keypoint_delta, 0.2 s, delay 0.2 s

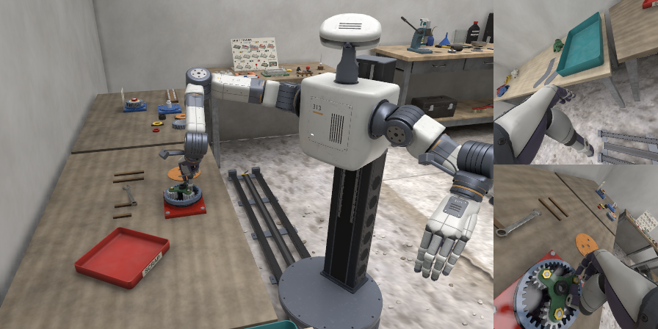R -220 644 1174, 0 100 0, -40 0 91, 11, tips 18 29 107, 18 66 108, 7 43 74, -10 40 66, -22 39 59. L 391 517 622, 0 100 0, 72 0 69, 96, tips 15 12 123, 21 -106 124, 4 -106 125, -13 -107 122, -28 -104 102. Base. Camera 705, 0 44 90, 100 1 0

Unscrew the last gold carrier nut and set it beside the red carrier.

R501500500498500505502500496t500505500i500495500m500500499r500500500l500500500 L500500500 B500500500
